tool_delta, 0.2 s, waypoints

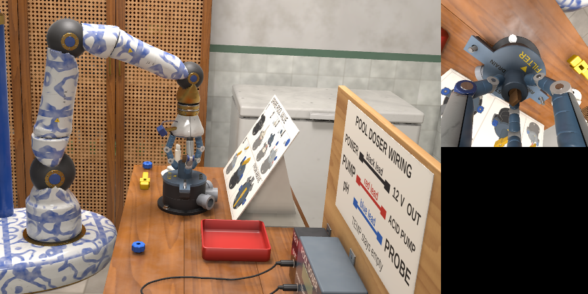R -66 550 1567, 0 100 1, -25 -1 97, 34, tips 0 -26 146, 23 13 147, -21 12 146. Camera 1507, 2 30 95, 100 -6 0

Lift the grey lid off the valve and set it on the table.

R500500500500500500484t500508497i487493495m512494495
